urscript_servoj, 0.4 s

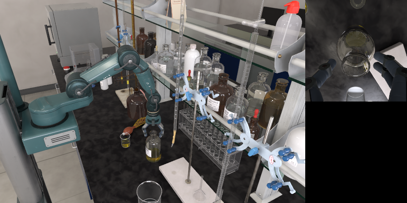R joints -9 19 56 105 0 19 17, 518 -33 166, 0 0 -100, 90 -44 0, 61, tips 0 -40 122, 10 35 123, -10 35 123. Torso joints 925. Camera 104 -886 917, 38 78 -50, 90 -44 -1
servoj([-0.1549, 0.3257, 0.9768, 1.8249, -0.0071, 0.3346, 0.2971])
rq_move(109)
set_thumb([0.000, -0.040, 0.122])
set_index([0.010, 0.035, 0.123])
set_middle([-0.010, 0.035, 0.123])
set_torso([0.925])

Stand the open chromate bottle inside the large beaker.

servoj([-0.1552, 0.3255, 0.9775, 1.8236, -0.0072, 0.3372, 0.2973])
rq_move(137)
set_thumb([0.000, -0.035, 0.122])
set_index([0.010, 0.027, 0.123])
set_middle([-0.010, 0.027, 0.123])
